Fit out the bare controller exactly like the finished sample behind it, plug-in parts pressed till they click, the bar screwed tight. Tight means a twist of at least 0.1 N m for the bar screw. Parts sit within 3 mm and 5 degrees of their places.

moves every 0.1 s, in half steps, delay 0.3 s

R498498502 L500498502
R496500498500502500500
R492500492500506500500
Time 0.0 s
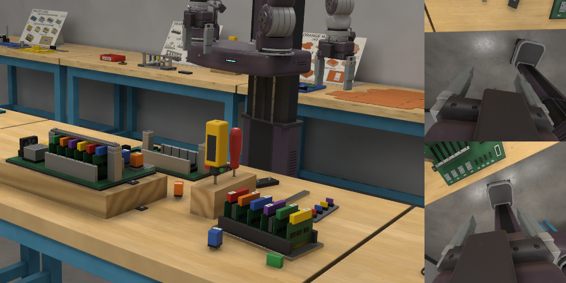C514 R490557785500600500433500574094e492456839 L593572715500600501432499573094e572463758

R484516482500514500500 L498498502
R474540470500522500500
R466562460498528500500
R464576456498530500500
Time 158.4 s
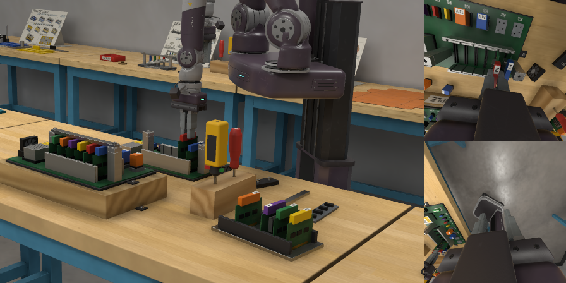C514 R495573843500600499559500581040e518464803 L488613708501600500582499442011e499486705

L502508498
L500510498
L500514498
L500516498
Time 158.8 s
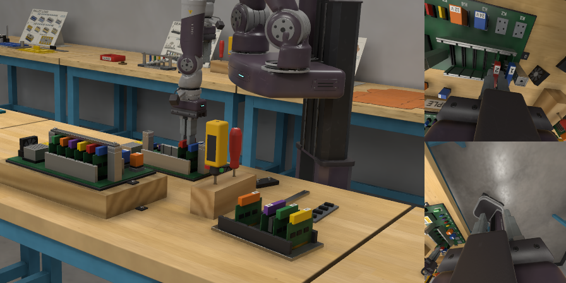C514 R495573843500600499559500581040e518464803 L489617708501600500582500442011e499490705

L500516498
hold
L500514498
hold
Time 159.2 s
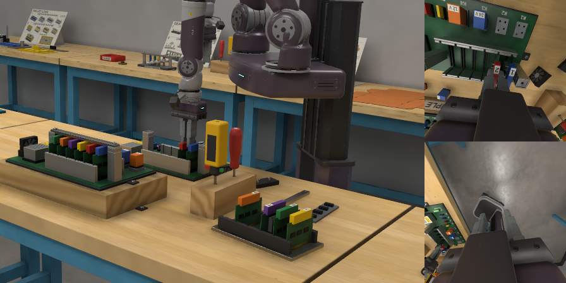C514 R495573843500600499559500581040e518464803 L489618708501600500582500442011e499492705

hold
L500506498
L500498498
L500496498
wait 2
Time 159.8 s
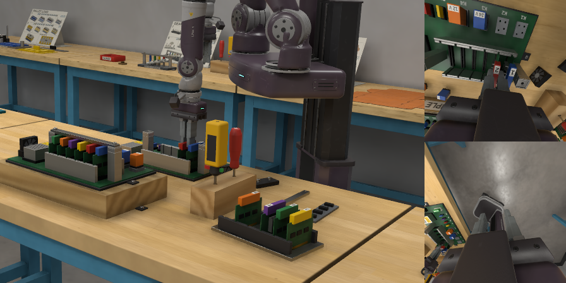C514 R495573843500600499559500581040e518464803 L489618708501600500582500442011e499492705

L502498498500500502510
L502498498500500502505
L502498498
hold
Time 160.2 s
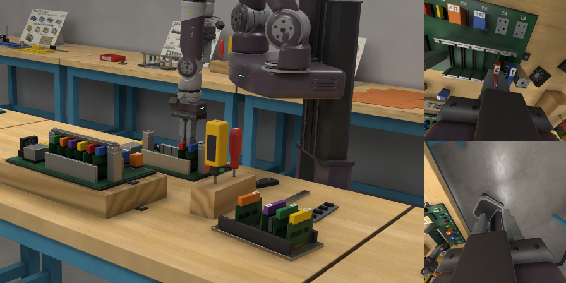C514 R495573843500600499559500581040e518464803 L488618708501600500582500442014e499492705

hold
hold
hold
hold
Re500502500 L502484498e494484502
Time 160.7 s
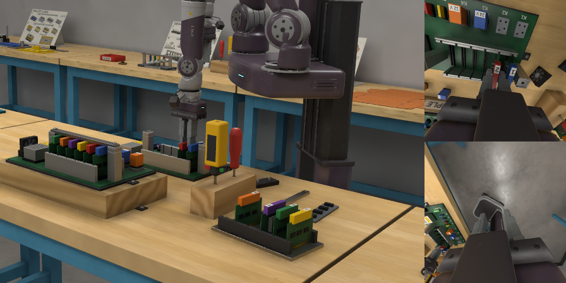C514 R495573843500600499559500581040e518464803 L488618708500600500582500442016e499491705

L502464498
L502438492500498500500
L504416484500492500500
L508404466500482500500
L514402448500472498500
